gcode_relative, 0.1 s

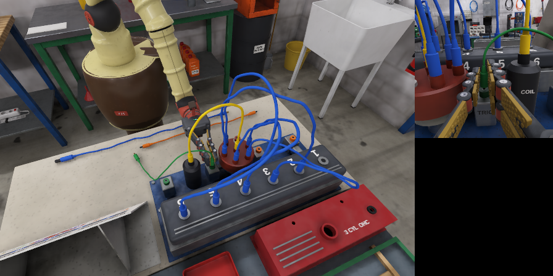R 551 432 103, 93 36 1, 36 -93 0, 11. Base. Camera 949 444 659, -65 -3 -76, -2 100 -2

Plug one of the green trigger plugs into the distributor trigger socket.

G91 G1 X-0.2 Y-0.1 Z-3.4 A0.0 B0.0 C0.0 S0.0
